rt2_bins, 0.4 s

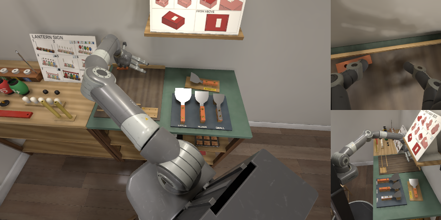R 829 -250 51, 21 -40 -89, -82 -57 6, 76, tips 0 -50 175, 30 125 157, 0 48 178, -30 125 157. Base. Head -40 56. Camera -4 111 771, 43 -36 -83, -64 -77 0

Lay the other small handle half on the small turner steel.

0 131 124 120 128 128 128 129 128 128 128 128 128 128 128 128 128 128 128 128 128 128 128 128 128
